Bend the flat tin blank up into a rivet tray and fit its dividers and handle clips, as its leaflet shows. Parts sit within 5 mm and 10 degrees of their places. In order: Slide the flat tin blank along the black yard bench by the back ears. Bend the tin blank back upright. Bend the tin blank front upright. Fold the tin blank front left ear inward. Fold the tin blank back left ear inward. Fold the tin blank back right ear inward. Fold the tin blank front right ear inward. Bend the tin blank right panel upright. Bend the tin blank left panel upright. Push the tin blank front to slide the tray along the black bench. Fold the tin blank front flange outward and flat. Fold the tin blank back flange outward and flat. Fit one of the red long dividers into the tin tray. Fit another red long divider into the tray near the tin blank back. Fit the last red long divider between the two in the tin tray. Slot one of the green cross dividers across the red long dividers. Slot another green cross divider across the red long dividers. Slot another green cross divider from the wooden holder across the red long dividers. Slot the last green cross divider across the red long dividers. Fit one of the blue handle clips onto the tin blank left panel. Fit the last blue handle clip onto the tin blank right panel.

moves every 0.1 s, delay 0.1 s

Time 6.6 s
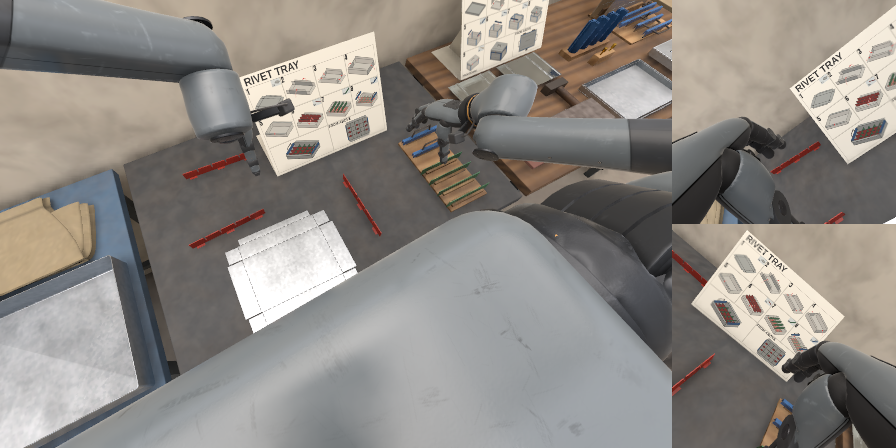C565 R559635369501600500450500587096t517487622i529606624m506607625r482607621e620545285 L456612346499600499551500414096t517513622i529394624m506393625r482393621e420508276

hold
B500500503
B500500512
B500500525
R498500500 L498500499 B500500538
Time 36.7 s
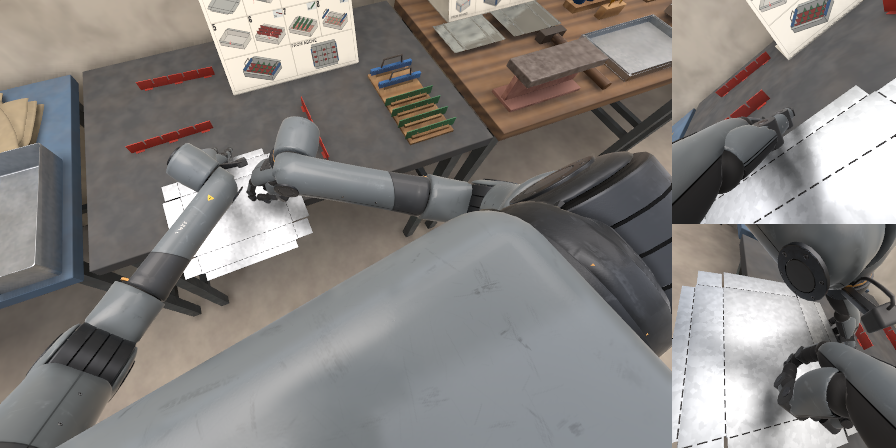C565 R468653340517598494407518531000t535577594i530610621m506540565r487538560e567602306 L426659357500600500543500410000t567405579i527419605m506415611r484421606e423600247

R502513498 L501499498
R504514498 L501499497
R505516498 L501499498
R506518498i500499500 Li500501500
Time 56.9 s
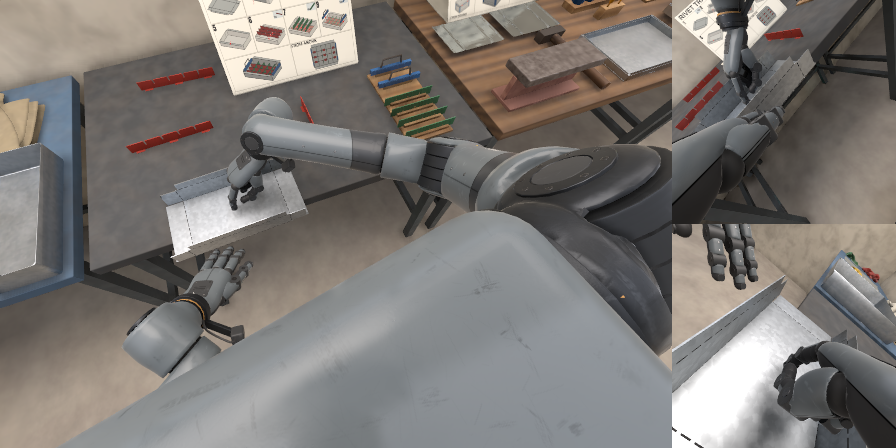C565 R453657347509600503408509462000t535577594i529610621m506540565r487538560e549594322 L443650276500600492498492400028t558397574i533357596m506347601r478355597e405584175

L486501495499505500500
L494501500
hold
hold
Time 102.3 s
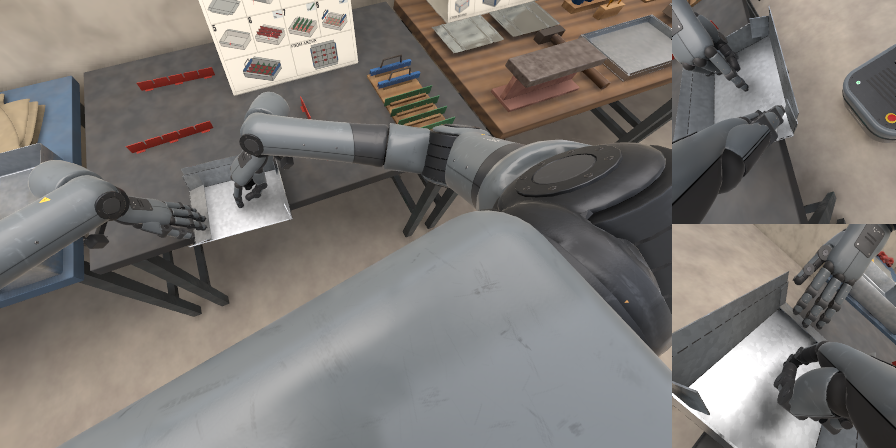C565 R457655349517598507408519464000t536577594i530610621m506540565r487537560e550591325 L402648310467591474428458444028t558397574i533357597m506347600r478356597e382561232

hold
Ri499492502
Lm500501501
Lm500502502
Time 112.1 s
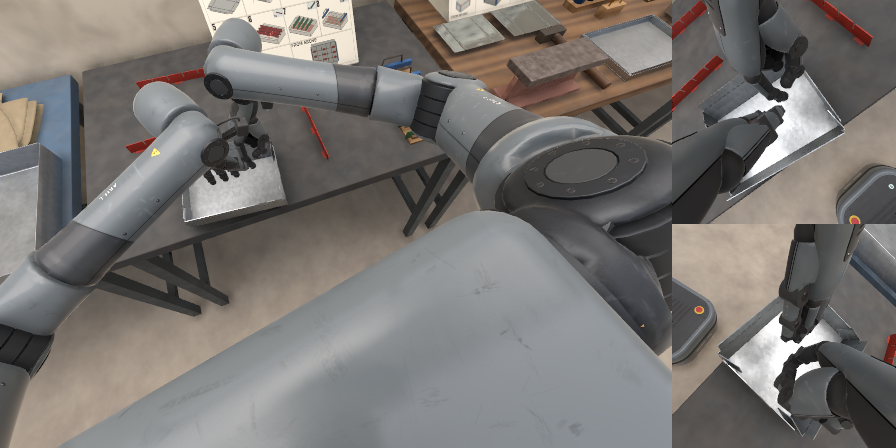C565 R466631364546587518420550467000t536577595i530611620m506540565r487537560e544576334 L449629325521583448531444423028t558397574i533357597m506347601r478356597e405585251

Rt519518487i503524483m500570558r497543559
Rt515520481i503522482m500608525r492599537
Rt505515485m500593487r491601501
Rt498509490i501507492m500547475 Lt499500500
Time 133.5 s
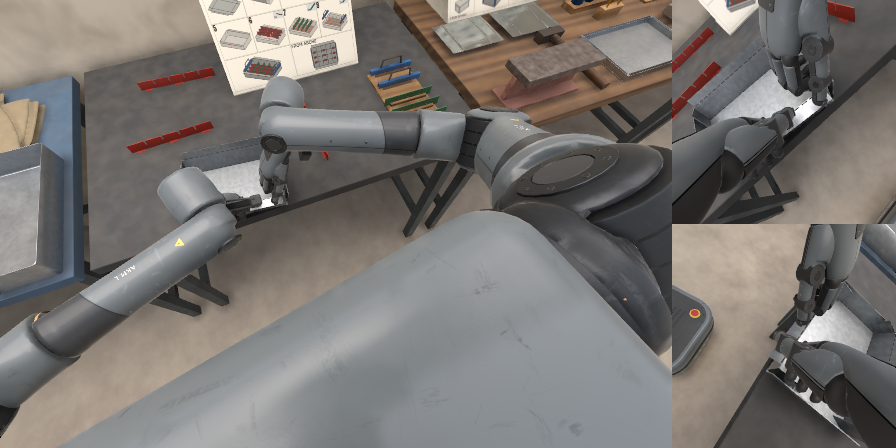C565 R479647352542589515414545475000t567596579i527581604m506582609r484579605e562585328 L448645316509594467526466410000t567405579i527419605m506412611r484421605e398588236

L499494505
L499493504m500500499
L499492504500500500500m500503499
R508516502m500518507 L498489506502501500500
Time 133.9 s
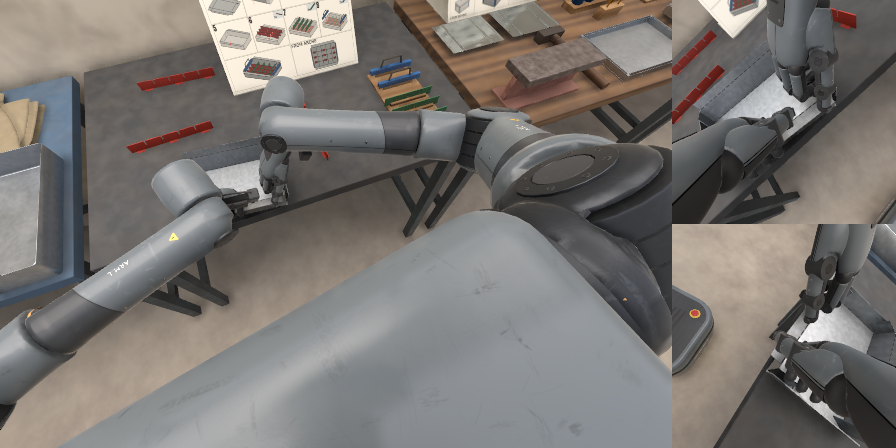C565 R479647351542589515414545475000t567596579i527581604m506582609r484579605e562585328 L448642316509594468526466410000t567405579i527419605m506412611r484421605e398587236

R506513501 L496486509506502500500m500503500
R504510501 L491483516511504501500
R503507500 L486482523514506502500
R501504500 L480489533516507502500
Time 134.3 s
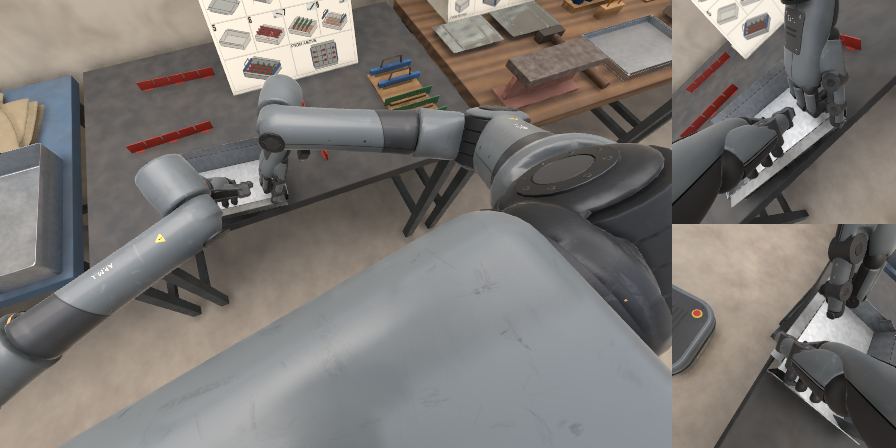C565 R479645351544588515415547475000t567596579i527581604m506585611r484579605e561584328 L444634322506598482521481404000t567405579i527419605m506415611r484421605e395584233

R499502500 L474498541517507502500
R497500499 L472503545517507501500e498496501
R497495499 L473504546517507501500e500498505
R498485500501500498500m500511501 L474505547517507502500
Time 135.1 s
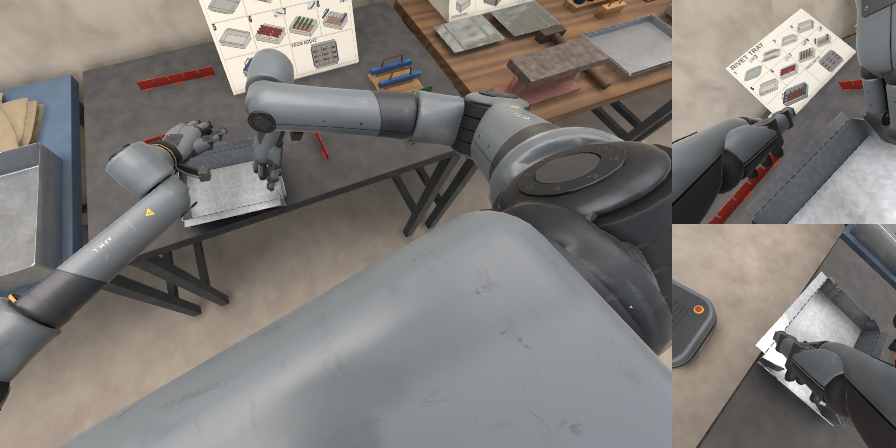C565 R477635359546587518417550476000t567595579i527581604m506593614r484579605e558580332 L424635362501596530500530404000t567405579i527419605m506415611r484421605e398586240

R490504546503498501500m500492497 L490505525509503500500
R492504535m500496498 L495503512
R495502522
R498501510 L500500499501500501500
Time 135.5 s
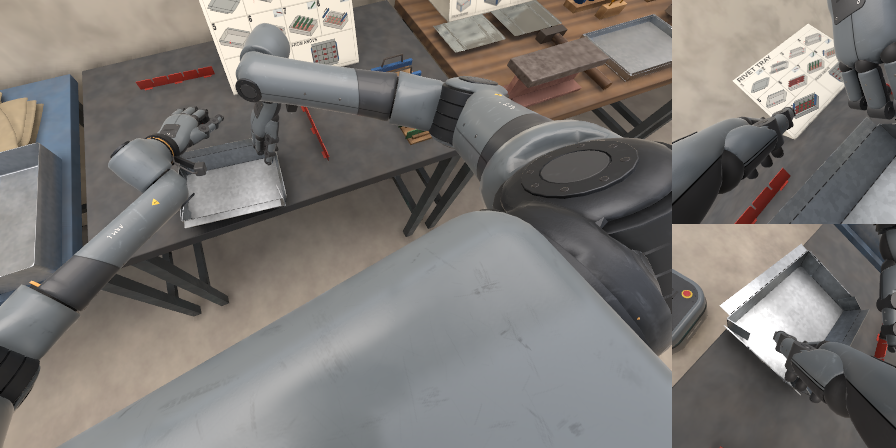C565 R474636374546586521417550475000t567595579i527581604m506585611r484579605e550577333 L422636369502593537497537407000t567405579i527419605m506415611r484421605e402587242

hold
R500500500501500500500
hold
hold
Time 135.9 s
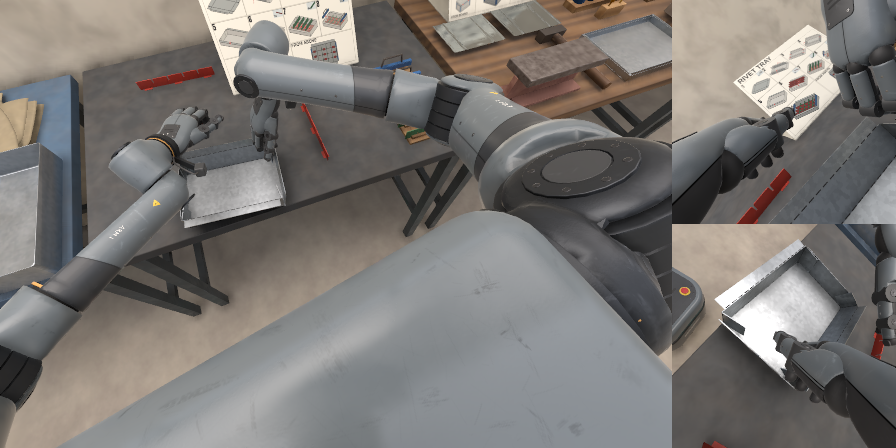C565 R474636375546586522417550476000t567595579i527581604m506585611r484579605e550577334 L421637369501593537497537407000t567405579i527419605m506415611r484421605e402588242

hold
L501500499
L501499497
hold
hold
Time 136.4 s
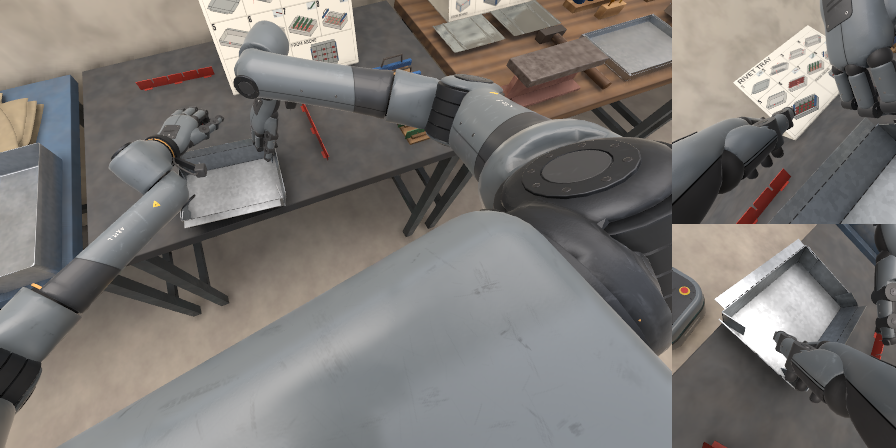C565 R474636375546586522417550476000t567595579i527581604m506585611r484579605e550577334 L422636368501593537497537407000t567405579i527419605m506415611r484421605e402588241

hold
Li500498501
Lt498498499i501485507m500493504r500498502
Lt495495497i503463506m500470509r499482508
Lt496494496i505449494m500448501r496458506
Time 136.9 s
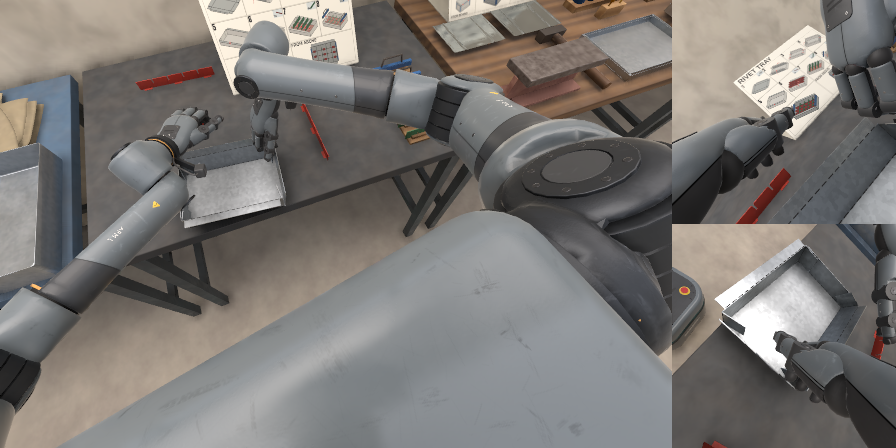C565 R474636375546586522417550476000t567595579i527581604m506585611r484579605e550577334 L422636368501593537497537407000t564402577i530391613m506394619r483409612e402588242

Lt494495497i504460488m500447488r495451497
Lt494496498i502478486m500466483r496462489
Li501492492m500485488r498480488
Lt501500500i500501501m500498498r499491493
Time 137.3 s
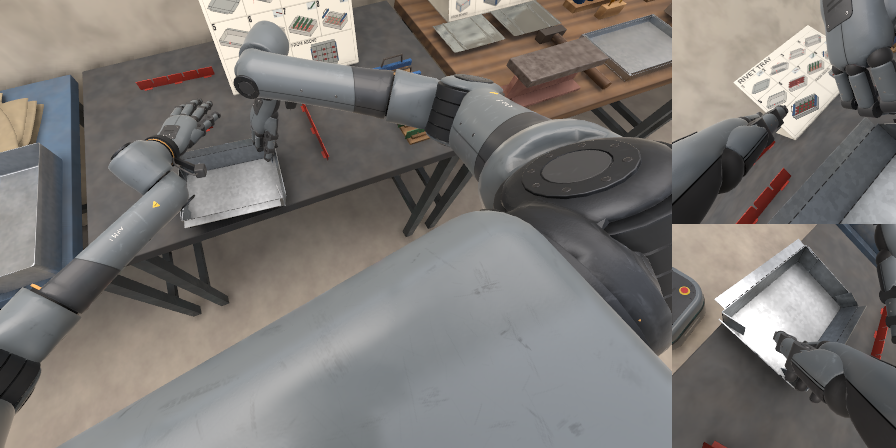C565 R474636375546586522417550476000t567595579i527581604m506585611r484579605e550577334 L422636368501593537497537407026t559397575i533359598m506350604r479362604e402588242

Lt504506506i496532519m500522516r500502501
Lt501516515i492580511m500571520r505545520
Lt491525522i492591470m500602484r508592501
Lt476528520i496561449m500580446r507590460
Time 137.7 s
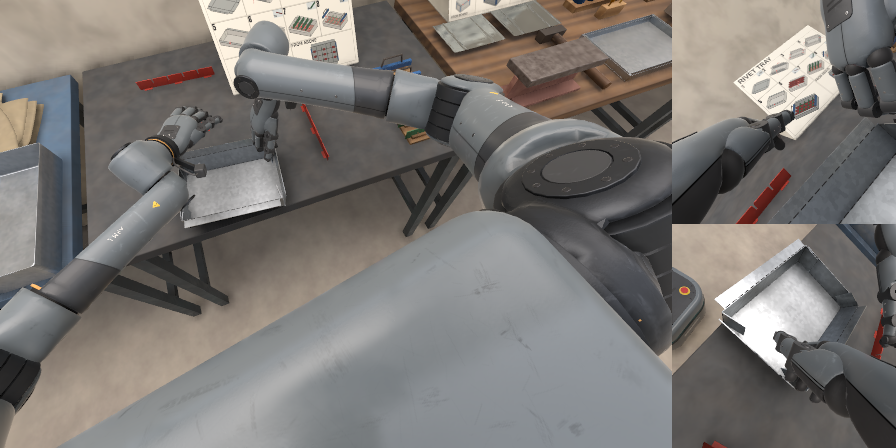C565 R474636375546586522417550476000t567595579i527581604m506585611r484579605e550577334 L422636368501593537497537407000t561414590i525440607m506424621r484411620e402588242

Lt478519512i499519461m500536448r503551439
Lt486516505i500502486m500506475
Lt493513499i500500495m500501493
Li500499495m500499494
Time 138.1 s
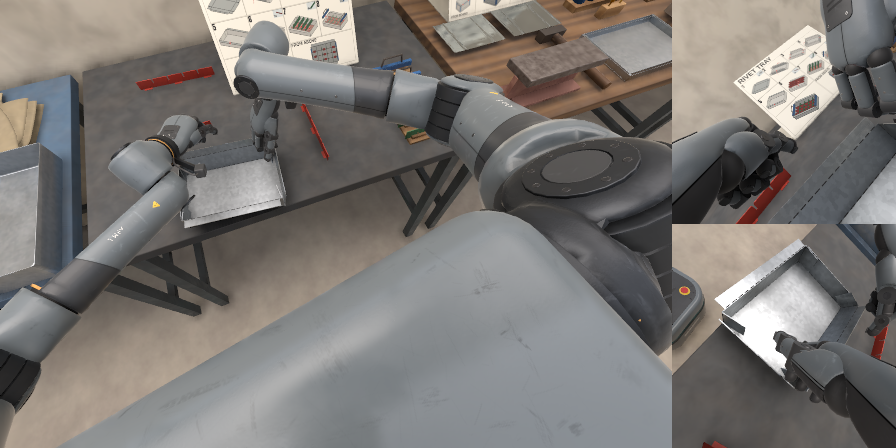C565 R474636375546586522417550476000t567595579i527581604m506585611r484579605e550577334 L422636368501593537497537407000t544420605i524458571m506461569r487462560e402588242

R500502500 L499502499t495517498i500498496
R498506499 L498504498t501526511i501494491
R497510498 L496506497
R496511498 L495507496t499518511
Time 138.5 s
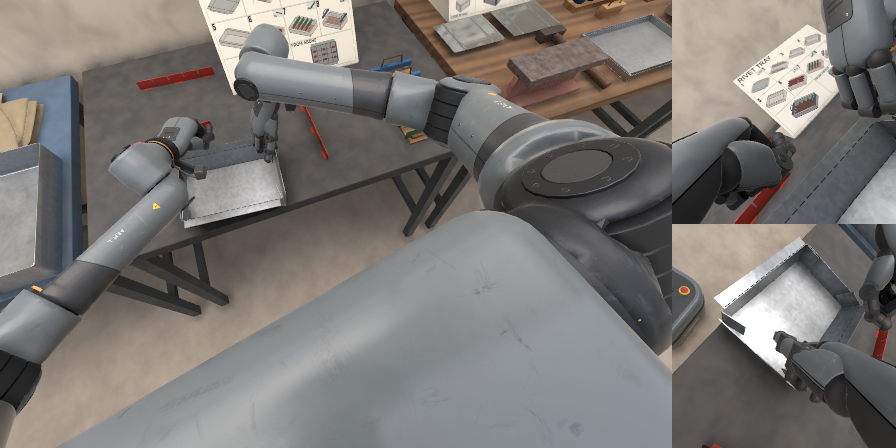C565 R473639375546586522417550476000t567595579i527581604m506585611r484579605e549578333 L421638367501593537497537407000t542424593i524464574m506459564r487462559e402588241

R498510498 L496506497t498512506i501493493
R500508496 L499503498t497506502
R501507495 Lt499503501i500498497
R502507494 Lt499501501
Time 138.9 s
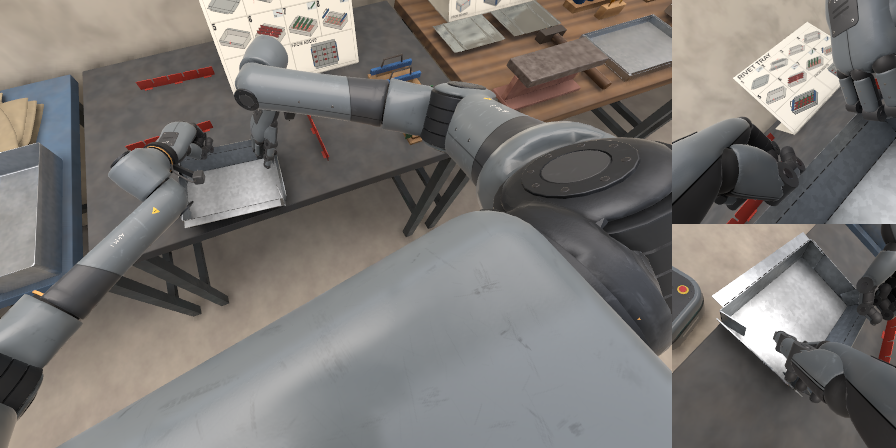C565 R473642373546586522417550476000t567595579i527581604m506585611r484579605e549579332 L420640366501593537497537407000t540437600i525456566m506459564r487462559e402589240

R503507493 Lt498500501i500500498
R503507494
R502507496 Lt499500501
R502509499m500501500
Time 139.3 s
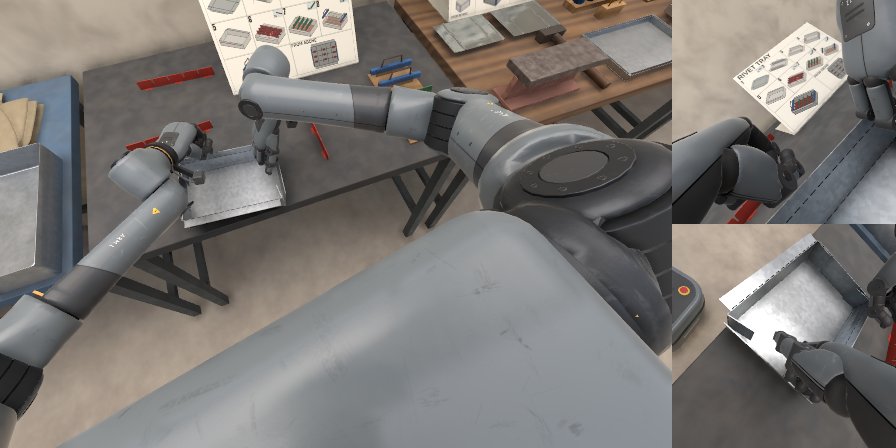C565 R473645371545586522417550476000t567595579i527581604m506583610r484579605e550581332 L420640366501593537497537407000t538438601i525456565m506459564r487462559e402589240

R503511500 Lt499499500i500501500
R504513500500501499500
R505515501m500505503 Li500501500
R507517501 Lt499498500i500501499
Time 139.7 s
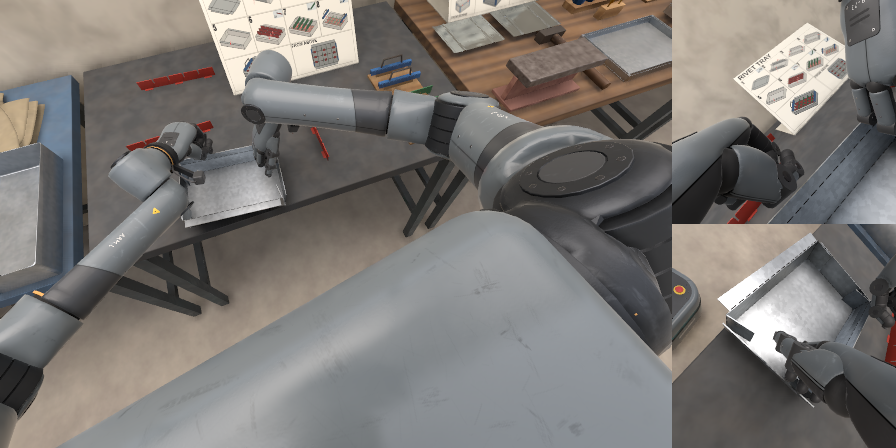C565 R473646371543587523415548476000t567595579i527581604m506579607r484579605e551582332 L420639367501593538497538407000t538438602i525457565m506459564r487462559e402589241

R507517502m500509506
R508516502m500511507
R508516502m500513507
Rm500514508
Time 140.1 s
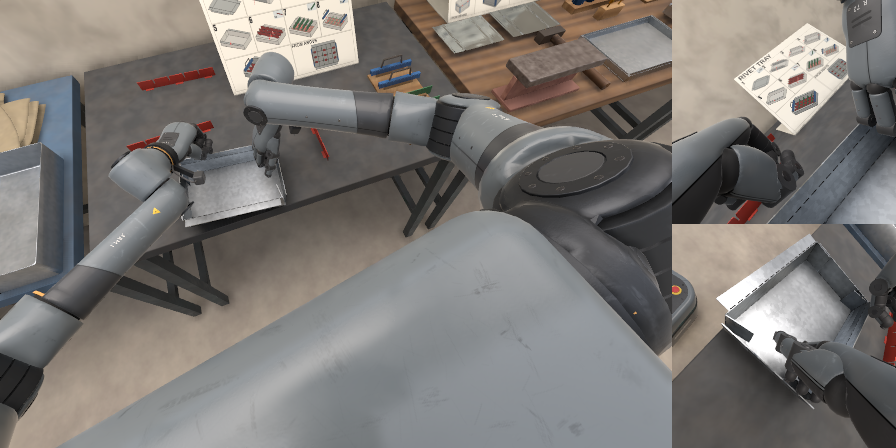C565 R473647372541588523414546476000t567595579i527581604m506578606r484579605e551582332 L420639367501593538497538407000t538437603i525457565m506459564r487462559e402589241

Rm500516508
Rm500517508
Rm500517508 L499502504
Rm500519508 L499503505
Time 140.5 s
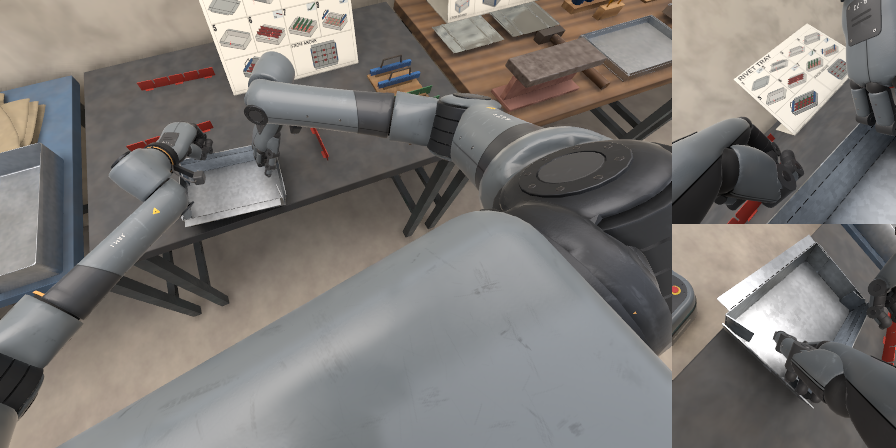C565 R472646372541588523414546476000t567595579i527581604m506579608r484579605e551582332 L420639367501593538497538407000t538437603i525457565m506459564r487462559e402589241

Rm500520508 L499504506
Rm500520507
Rm500520506
Rm500520506
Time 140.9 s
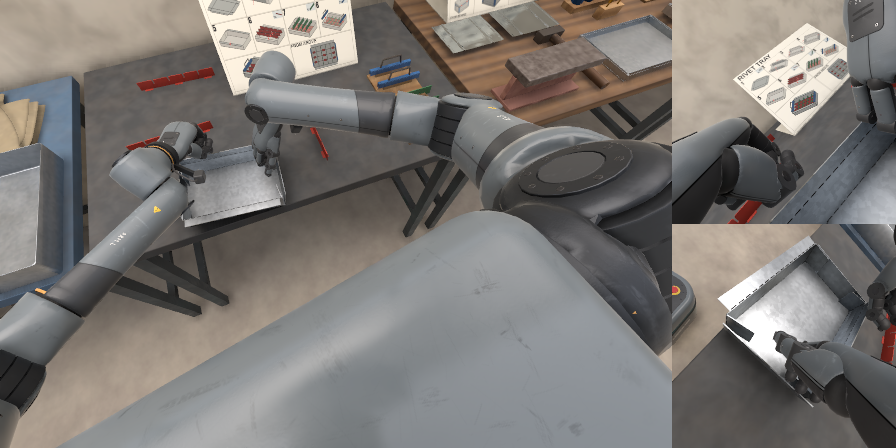C565 R473646372540589523414545476000t567595579i527581604m506581610r484579605e551582332 L419639368501593538497538407000t538437603i525457565m506459564r487462559e402589242

Rm500521505
L499504504
Rm500522505 L499512504500501499500
L500520505501501499500
L500519505502500499500
Rm500522505 L499514504502500500500
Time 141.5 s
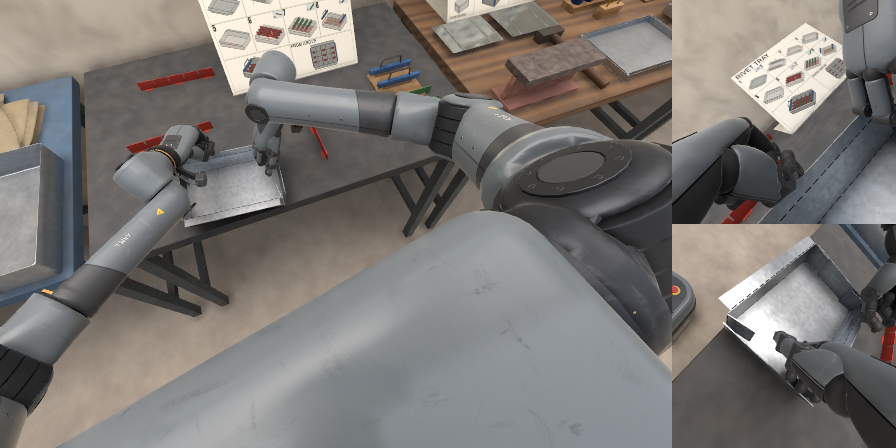C565 R473646372540589523414545476000t567595579i527581604m506582610r484579605e552582332 L420644368502592539496539408000t538437603i525457565m506459564r487462559e405593242

L498512504
L498512504
L498514504
Rm500522504 L498516505t499499500
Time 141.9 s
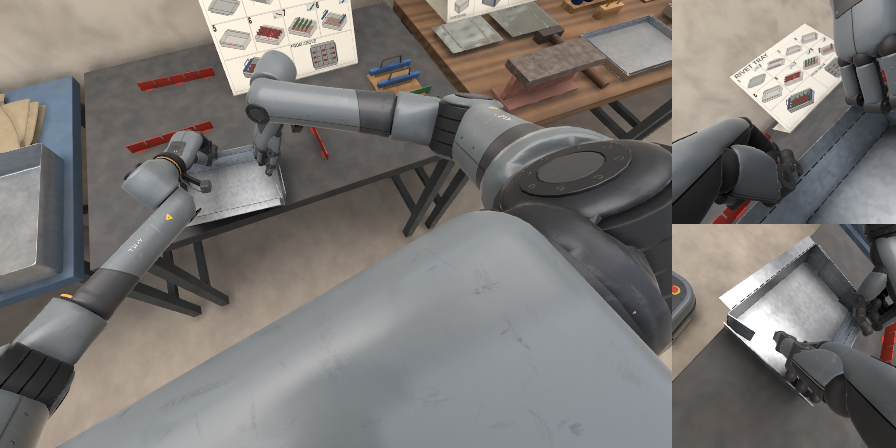C565 R473646373540588524414545477000t567595579i527581604m506583610r484579605e551582333 L420647369502591541496541409000t537436601i525457564m506459564r487462559e407594243

L498516505i500501500
Lt499500502
hold
Lt499500503
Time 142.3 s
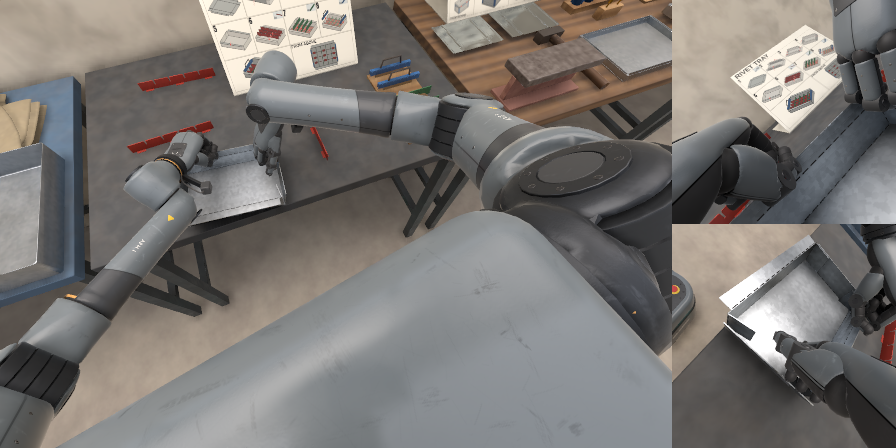C565 R473646373540588524414545477000t567595579i527581604m506583610r484579605e551582333 L419647369503591542496542409000t537434598i525457564m506459564r487462559e408595243

L498515505
L498518506t499501504
L498522507
L497523507t499502505i500501500
L497524507497499501500
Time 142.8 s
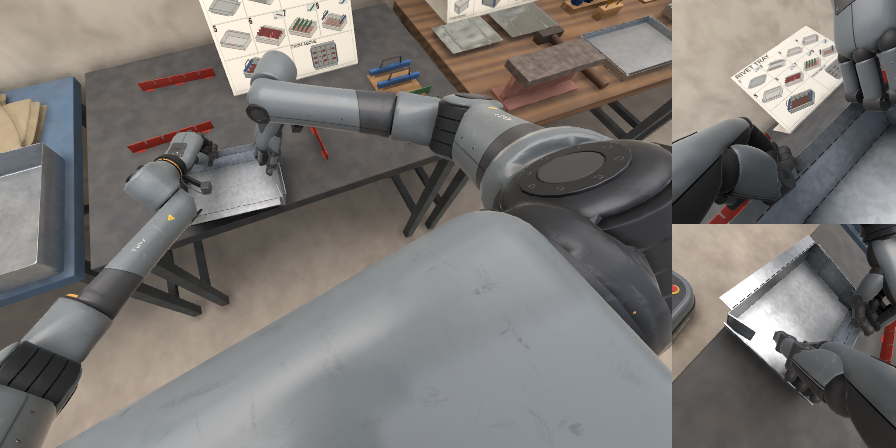C565 R473646373541588524414546478000t567595579i527581604m506584610r484579605e551582333 L419648370503590543496543410000t537433598i525456564m506459564r487462559e408595244

L497524508t499503506i500501500
Rm500520505 L497524509t499504507i500501500
Rm500519505 L497524509495499502500i500501500
L498523508493499502500t498506508i500501500
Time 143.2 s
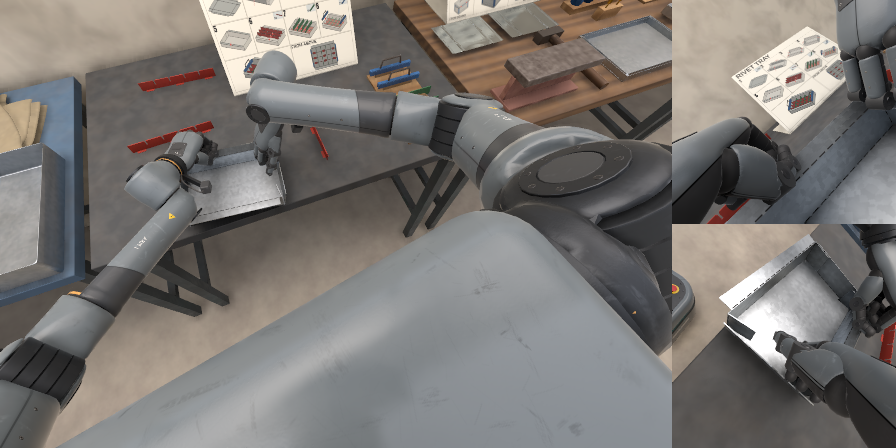C565 R473646373541588524414546478000t567595579i527581604m506584610r484579605e551582333 L419649371504590543496543410000t537432597i525455564m506459564r487462559e409595246

L497520507492499503500t498507509i500500501
L497516506492499503500t498507510i500500501
Lt498508510i500501500
Rm500519505 L496514504i500500501
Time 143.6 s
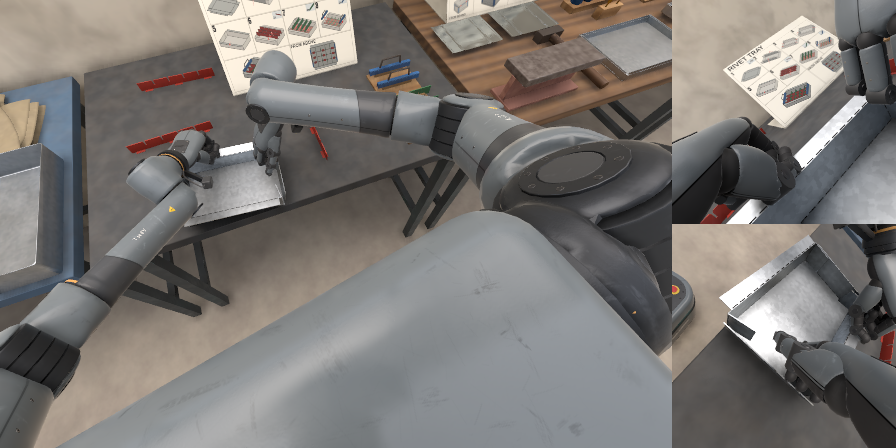C565 R473646373540588524414545477000t567595579i527581604m506584610r484579605e551582333 L419650372503593536496536407000t537434601i525454564m506459564r487462559e407591249

L496515503i500501500
R503520501 Lt498508507i500501500
L496515503497500501500i500501500e500496504
Rm500518505 L495514504493500501500i500501500e494486512
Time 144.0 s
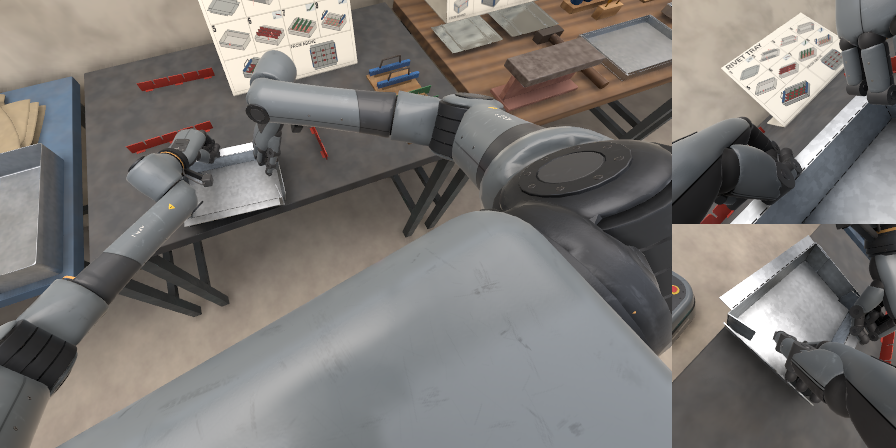C565 R473646373540588524414545477000t567595579i527581604m506584610r484579605e551582333 L419650372503593536496536407000t537435602i525454565m506459564r487462559e407590250

L495513506488500502500i500500499
R504520502 L494513508486499502500i500500499
L494513508486499502500
L493514508489499502500t498505505
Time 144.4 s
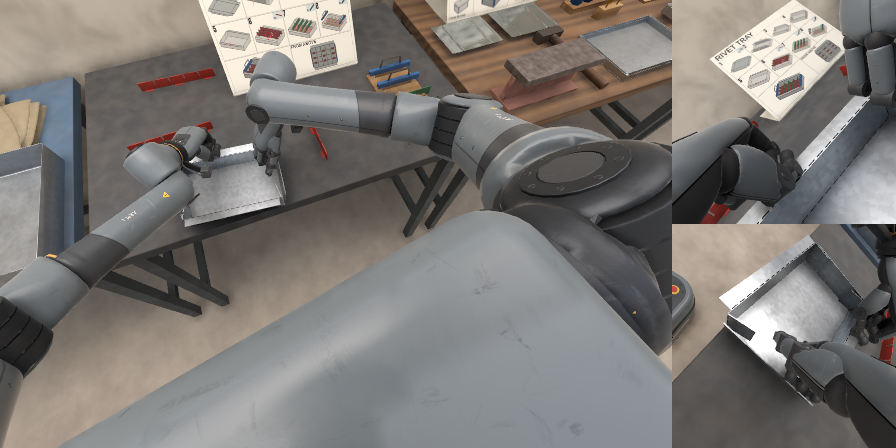C565 R473646373540588524414545477000t567595579i527581604m506584610r484579605e551582333 L419650373502598521496521402000t537438604i525454564m506459564r487462559e403579258

L493515508491500502500t498504504i500501500
L493516506492500501500t498503503
L493517506493499501500t498502502
L494518505t498501502i500501500
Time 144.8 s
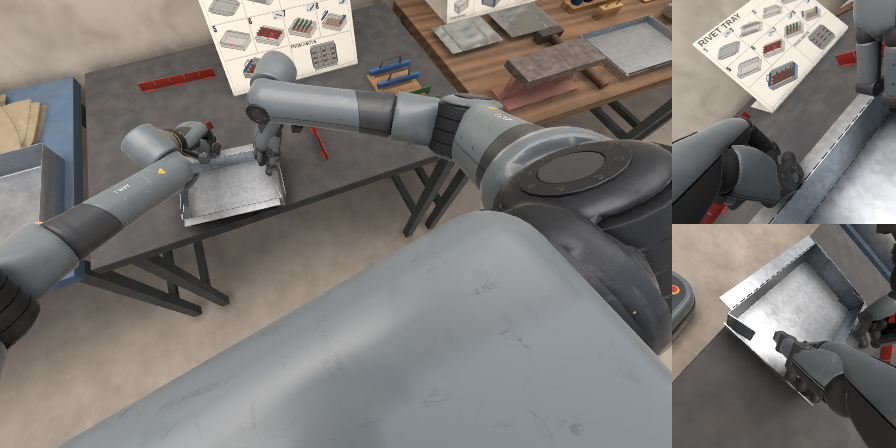C565 R473646373540588524414545477000t567595579i527581604m506584610r484579605e551582333 L418651375502599513495513401000t537439605i525455564m506459564r487462559e405574265

L495519504496500502500t498500501
L495519503498500501500t498500501i500501500
L496519502t498500500i500502500
L497519501
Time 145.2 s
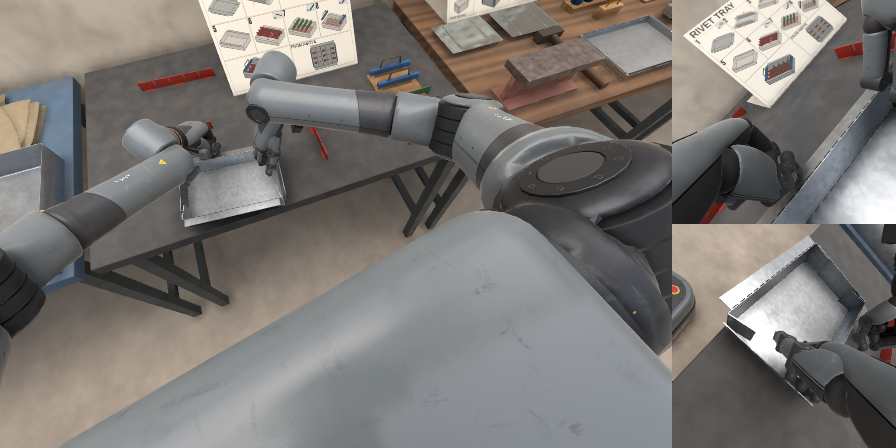C565 R473646373540589523414545477000t567595579i527581604m506583610r484579605e551582332 L418653375502599511495511401000t537436604i525455564m506459564r487462559e407574266

L497519500t499500500
L497517500t499500500
L498515500
Lt500500499
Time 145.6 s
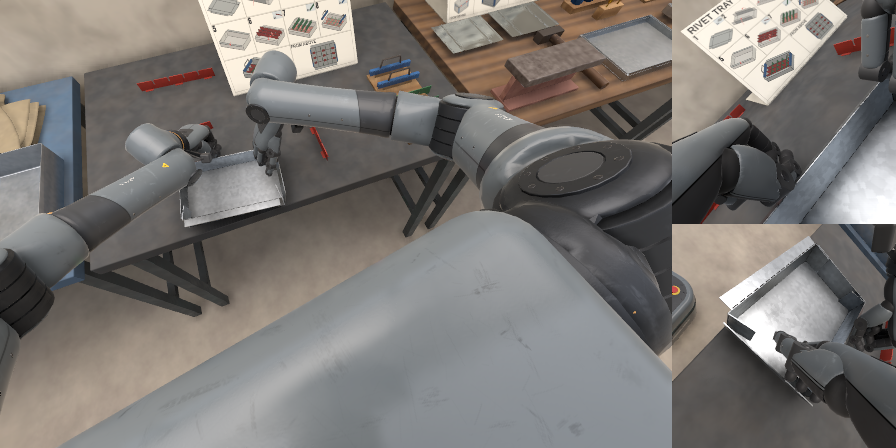C565 R473646372540589523414545476000t567595579i527581604m506583610r484579605e551582332 L418655375502599511496511401000t536436603i525456564m506459564r487462559e408575266

L498512500t501500499i500501500
hold
Lt501501500
hold
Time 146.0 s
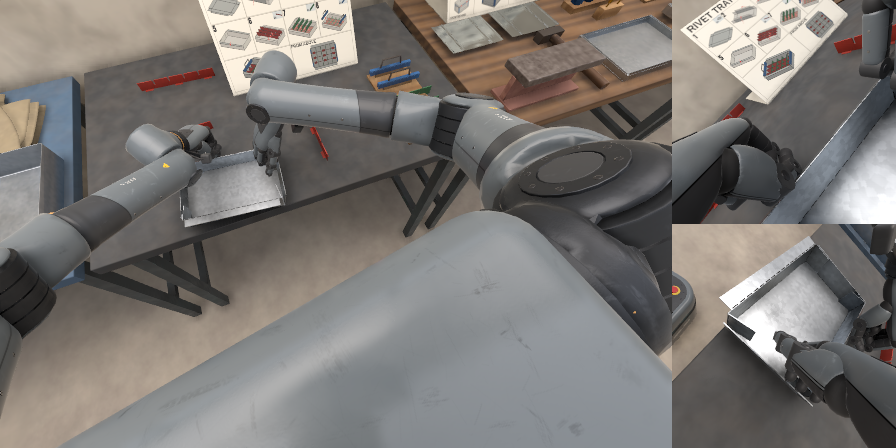C565 R473646372540589523414545476000t567595579i527581604m506583610r484579605e551582332 L417655375501599511496511401000t537435600i525456564m506459564r487462559e408575266

L499512500i500501500
L499513501
Lt500502502
hold
L499512500500500501500t500502502
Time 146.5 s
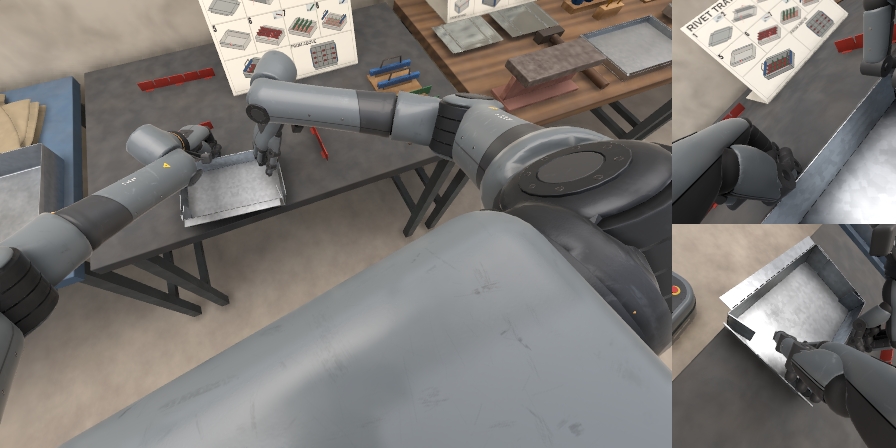C565 R473646372540589523414545476000t567595579i527581604m506583610r484579605e551582332 L417656376502599511496511401000t537435600i525455564m506459564r487462559e409575266

Lt500501501
Rm500519505
Lt500502501i500501500
L499513500t500502502
L499514500
hold
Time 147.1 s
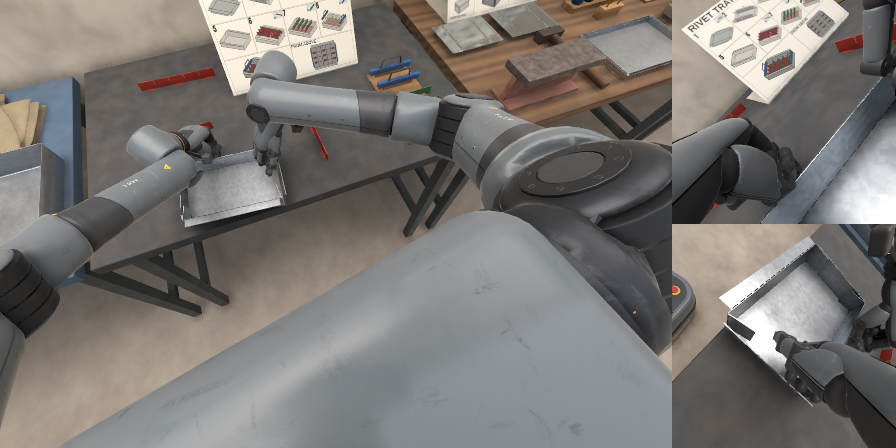C565 R473646372540589523414545476000t567595579i527581604m506583610r484579605e551582332 L417656376501599511496511401000t537434600i525455563m506459564r487462559e409575266

Rm500520505 Lt500503503i500501500
hold
Lt500503504
Lt500504504
Li500501500
hold
Lt500503502
Rm500520504 Lt501502501
hold
Lt500503502
Li500501500
hold
Lt500504503
Li500501500
Lt500504504
Lt500505504
hold
Lt500505504
hold
Li500501500
Lt500505505
Lt500506505
Rm500521504
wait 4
Lt499506505
hold
Li500501500
Lt501503502i500501500
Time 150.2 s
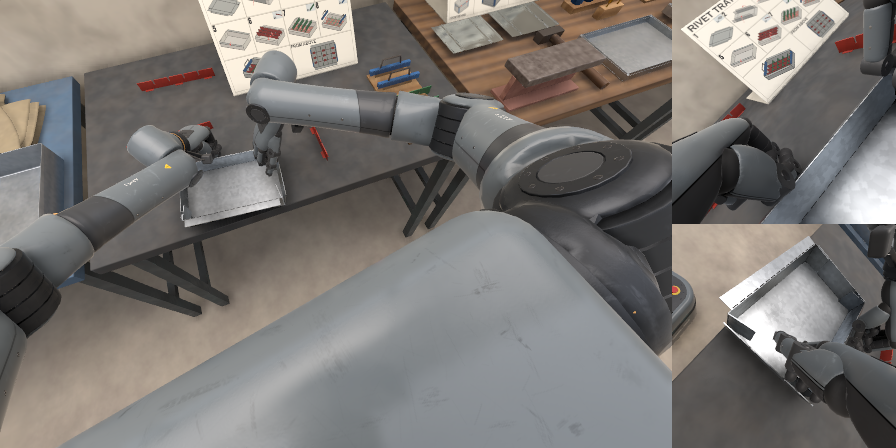C565 R473646372540589523414545476000t567595579i527581604m506584610r484579605e551582332 L417656376501599511496511401000t537435601i525455563m506459564r487462559e409575266

Rm500520504 Lt501502500i500501500
Li500501500
Li500501500
Li500501500
Li500501500
Lt500503503i500501500
Lt500504503i500501500
Lt500504504i500501500
Li500501500
Li500501500
Lt500505504i500501500
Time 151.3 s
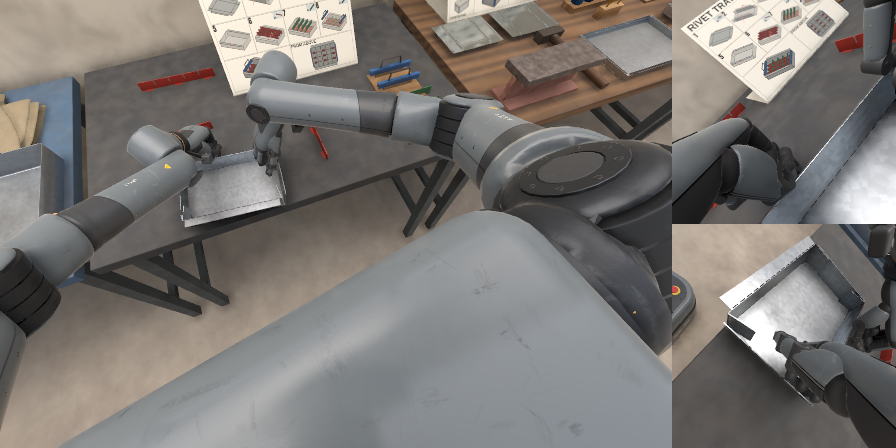C565 R473646372540589523414545476000t567595579i527581604m506583610r484579605e551582332 L417656376501599511496511401000t537435601i525455563m506459564r487462559e409575266

Lt500505505i500501500
Li500501500
Li500501500
Li500501500
Lt500505504i500501500
Li500501500
Lt500506504i500501500
Li500501500
Rm500519505 Lt499506505i500501500
Li500501500
Li500501500
Lt500504502i500501500
Lt501503501i500501500
Lt501502500i500501500
Li500501500
Lt501503502i500500501
Li500500501
Lt500504503i500501500
Li500501500
Lt500504504
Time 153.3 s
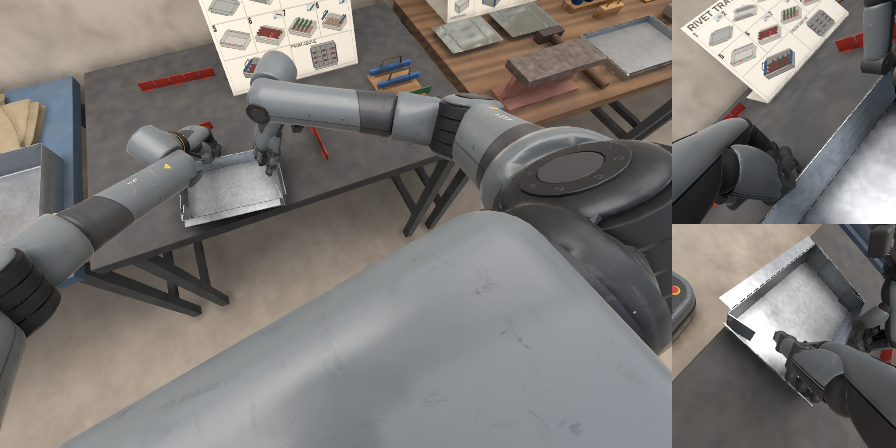C565 R473646372540589523414545476000t567595579i527581604m506583610r484579605e551582332 L417656376501599511496511401000t537434601i525454563m506459564r487462559e409575266

hold
Lt500504504
Lt500505505
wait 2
Lt499505505
hold
Lt499506505
Rm500520504 Lt500503501
Lt501503500
Lt501502500
Lt501503502
hold
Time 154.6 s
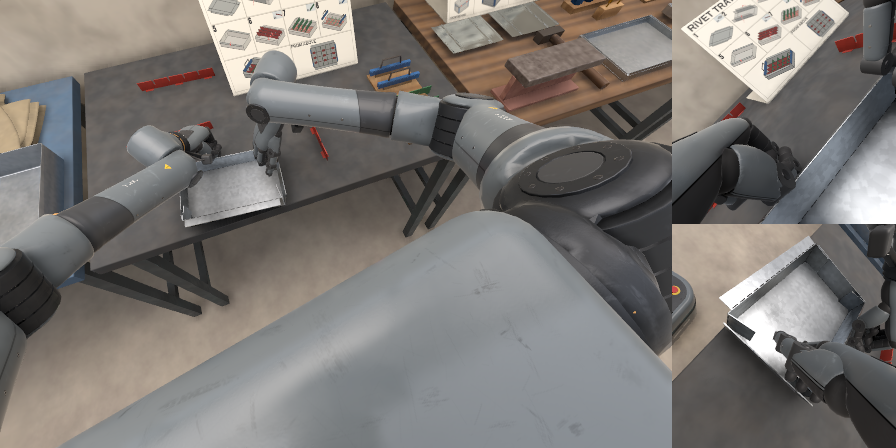C565 R473646372540589523414545476000t567595579i527581604m506583610r484579605e551582332 L417656376501599511496511401000t538434599i525454563m506459564r487462559e409575266

L500512500
L500509500t500504503
L500505500501501501500t500504504
L500502500502501501500t500504504
L499499501502500500500t500504504
L498497501t500502501
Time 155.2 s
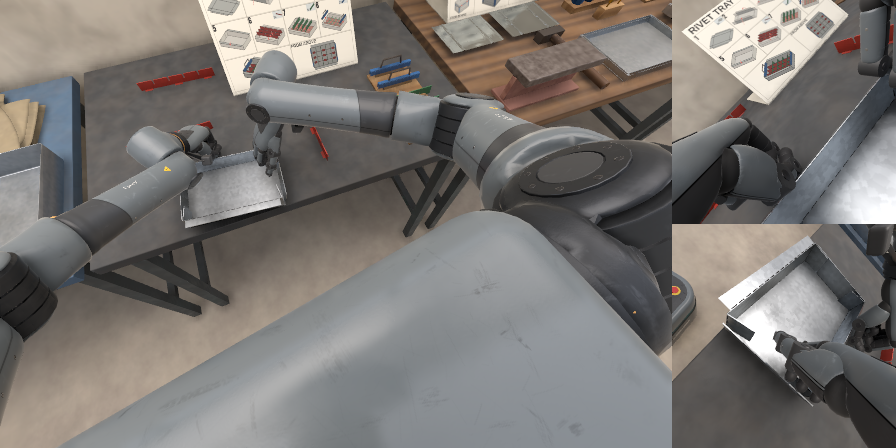C565 R473646372540589523414545476000t567595579i527581604m506583610r484579605e552582332 L418655375501599513496513401000t537435601i525455563m506459564r487462559e407576264

L498498501
L499498501
L499497501t500501501
L499497500500500500500i500501500
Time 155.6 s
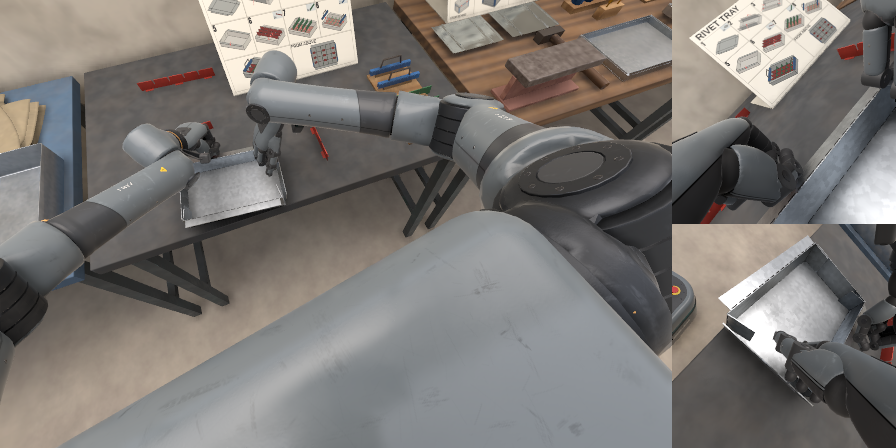C565 R473646372540589523414545476000t567595579i527581604m506583610r484579605e552582332 L418652375501599514496514401000t537436601i525455563m506459564r487462559e405575263

L499497501t500499500
L499496501i500501500
R504519501 L498493501i500501500e492492498
R503516501 L500489499498501500500
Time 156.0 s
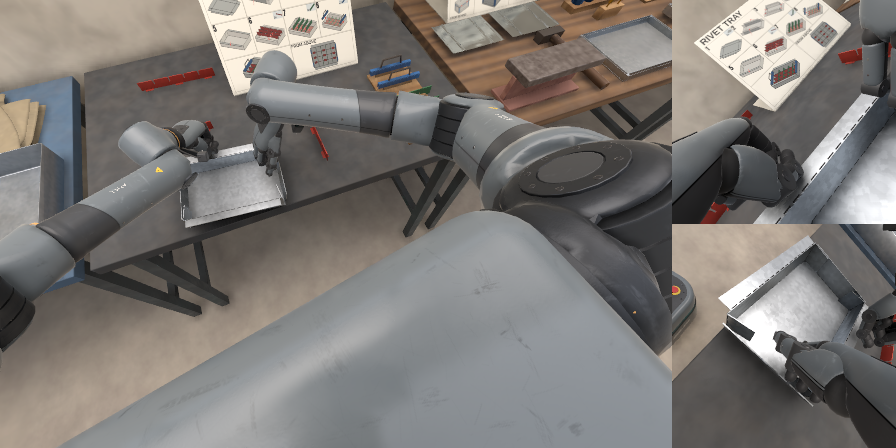C565 R473646372540589523414545476000t567595579i527581604m506583610r484579605e552582332 L418648373501599514496514401000t538437602i525456564m506459564r487462559e402574261

R502513500 L498484495496501500500i500501500
R501509500 L493479484494501500500i500501500
R500506500 L485477471492501500500
R498503499m500518504 L477483461491501500500i500501500
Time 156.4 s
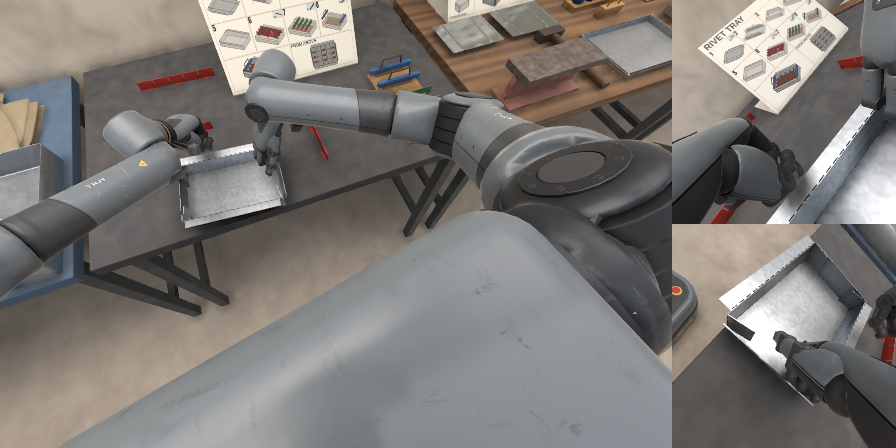C565 R473645371542588523415546476000t567595579i527581604m506586611r484579605e551581332 L416640367500600508495508400000t538437603i525456564m506459564r487462559e393565255

R497500499 L471492456491501500500
R499499499499501496500m500509502 L469497455491501500500i500501500e478475471
R501495498499503498500m500504501 L472497457492501500500i500501500
R503486497498507502500m500499500 L479497466494501500500
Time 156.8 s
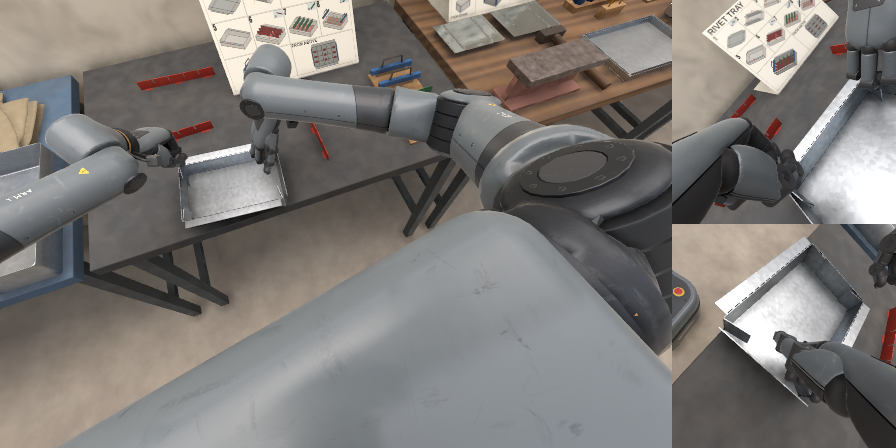C565 R473643371544587521415548477000t567595579i527581604m506599615r484579605e552581331 L405635347500600496493496400000t538437603i525457564m506459564r487462559e384555241

R506478496497511506500m500491498e518495501 L486499476495501500500t499498499
R512479491496513508500m500488497 L493499487
R520485486495515509500m500490497 L498500497
R525490482495515510500m500494498
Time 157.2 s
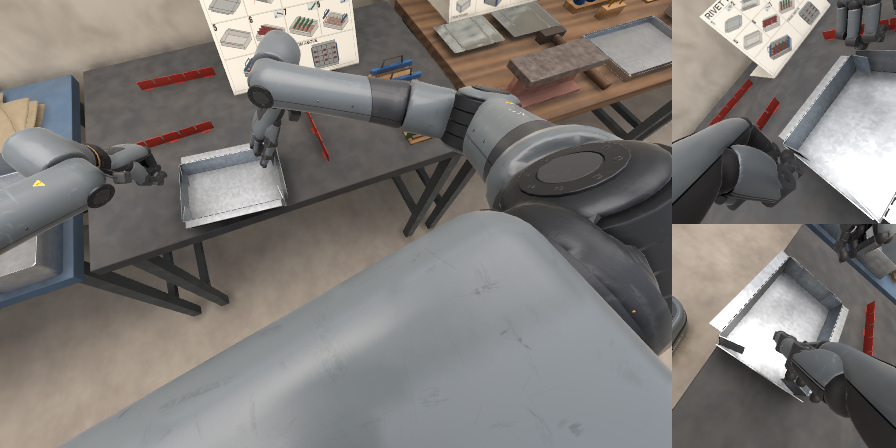C565 R476636367538592510408539490000t567595579i527581604m506589612r484579605e563580330 L400634338499600491492491401000t537437603i525457564m506459564r487462559e382552236

R526493480496514509500
R520495483497511507500 L500501499
R513497489497507504500
R506499495498503502500
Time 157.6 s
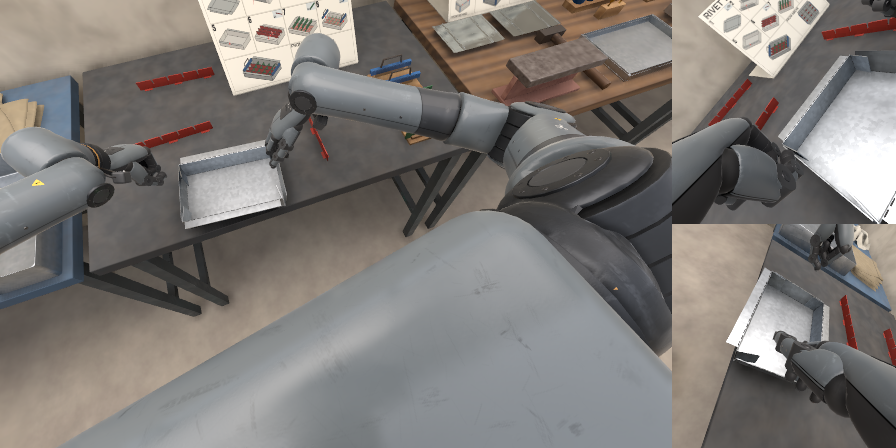C565 R485633359526596500404526506000t567595579i527581604m506585611r484579605e577581323 L400634338499600491492491401000t537437603i525457564m506459564r487462559e382552237

R501501499 L499501500
hold
hold
hold
